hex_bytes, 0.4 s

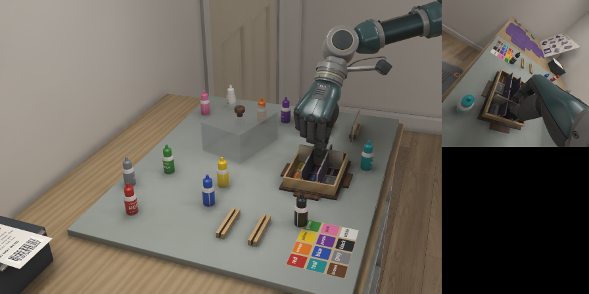R 182 535 939, -4 100 -8, -54 -9 -84, 0, tips 16 38 124, 17 51 125, 6 45 62, -10 43 56, -22 41 51. Base. Camera 596, -2 48 87, 100 5 0

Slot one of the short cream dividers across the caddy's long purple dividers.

7F97FD8178187FC81BFFF7FB7CA8157FA82A813800800800800800800800800800800800800
